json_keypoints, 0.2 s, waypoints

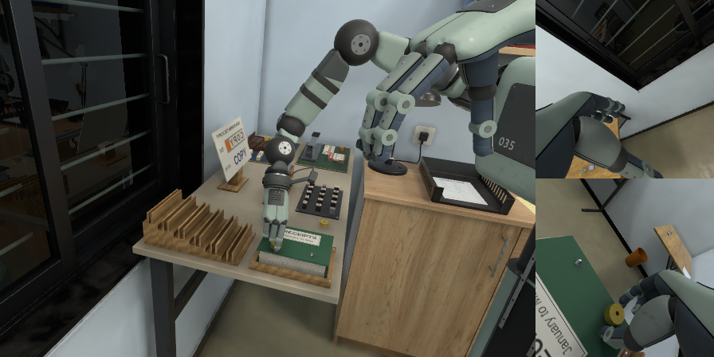R 511 -143 889, 0 1 -100, 21 98 1, 22, tips 13 15 104, 13 63 105, 6 37 63, -8 34 55. L 493 242 1245, 0 0 -100, -100 0 0, 81, tips 13 10 103, 18 -89 104, 3 -89 105, -11 -90 102. Base. Camera 661 472 1315, -17 -90 -40, -98 15 8
{"right": {"points": [510.4, -143.5, 1009.0, 506.1, -163.5, 888.9, 515.0, -122.1, 889.1], "thumb": [12.8, 15.0, 104.3], "index": [13.1, 63.1, 105.0], "middle": [5.6, 36.9, 62.5], "ring": [-8.1, 33.5, 54.9]}, "left": {"points": [492.7, 241.6, 1364.7, 442.3, 241.5, 1244.8, 542.9, 241.5, 1244.7], "thumb": [12.6, 10.3, 103.3], "index": [17.7, -89.0, 104.3], "middle": [3.4, -89.5, 105.3], "ring": [-10.6, -90.1, 102.1]}, "base": [0.0, 0.0, 0.000]}

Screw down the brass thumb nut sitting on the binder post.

{"right": {"points": [510.3, -142.1, 1008.7, 516.7, -161.7, 888.6, 504.0, -121.2, 888.8], "thumb": [12.8, 15.1, 104.4], "index": [13.1, 63.2, 105.0], "middle": [5.7, 36.9, 62.2], "ring": [-8.1, 33.6, 54.8]}, "left": {"points": [492.7, 241.7, 1364.7, 442.3, 241.7, 1244.7, 542.9, 241.7, 1244.6]}}
